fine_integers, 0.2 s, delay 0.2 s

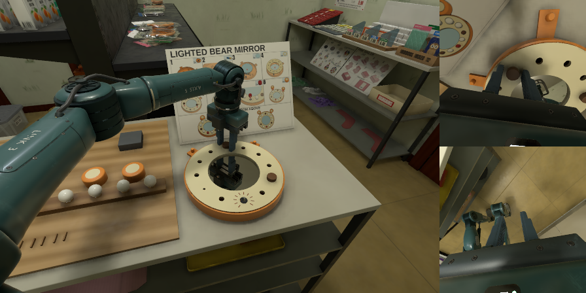R 316 -315 157, 0 0 -100, -6 -100 0, 30. L 599 156 48, 0 0 -100, -42 -91 -1, 35. Base. Head 17 39. Camera 111 25 448, 74 23 -63, 30 -96 0
31625,-31546,15743,31368,-1016,-56,3000,59914,15632,4817,-30639,6725,-62,3542,0,0,0,3007,6822

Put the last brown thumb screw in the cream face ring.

31631,-31552,15741,31369,-1016,-57,3000,56926,18403,7481,-31144,4289,-120,3854,-2,-6,4,2994,6822
